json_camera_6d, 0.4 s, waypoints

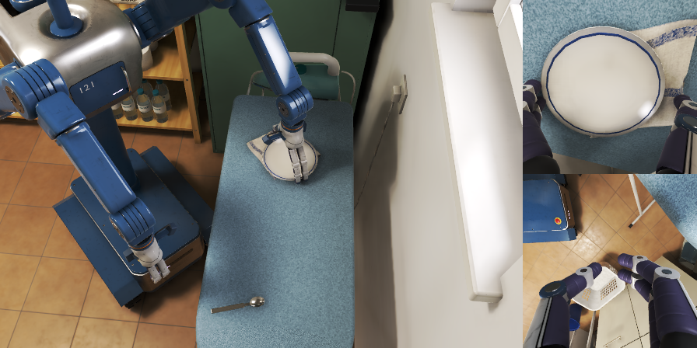R -261 225 1217, 0 56 83, 63 64 -44, 20, tips 0 -19 145, 12 18 146, -12 18 147. L 77 -55 1446, -2 52 86, -38 -80 47, 126, tips 0 91 135, 12 -91 136, -12 -91 136. Camera 2063, 0 -57 -82
{"right": {"position": [-0.261, 0.225, 1.217], "rotation": [0.773, -0.525, 0.357, 0.635, 0.637, -0.438], "gripper": 0.020, "thumb": [0.000, -0.019, 0.145], "index": [0.012, 0.018, 0.146], "middle": [-0.012, 0.018, 0.147]}, "left": {"position": [0.077, -0.055, 1.446], "rotation": [-0.925, 0.315, -0.214, -0.380, -0.796, 0.470], "gripper": 0.126, "thumb": [0.000, 0.091, 0.135], "index": [0.012, -0.091, 0.136], "middle": [-0.012, -0.091, 0.136]}}

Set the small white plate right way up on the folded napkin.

{"right": {"position": [-0.263, 0.225, 1.217], "rotation": [0.771, -0.533, 0.349, 0.637, 0.635, -0.437], "gripper": 0.021, "thumb": [0.000, -0.020, 0.145], "index": [0.012, 0.018, 0.146], "middle": [-0.012, 0.018, 0.146]}, "left": {"position": [0.067, -0.072, 1.457], "rotation": [-0.926, 0.312, -0.214, -0.378, -0.798, 0.470], "gripper": 0.126, "thumb": [0.000, 0.091, 0.135], "index": [0.012, -0.090, 0.136], "middle": [-0.012, -0.090, 0.136]}}
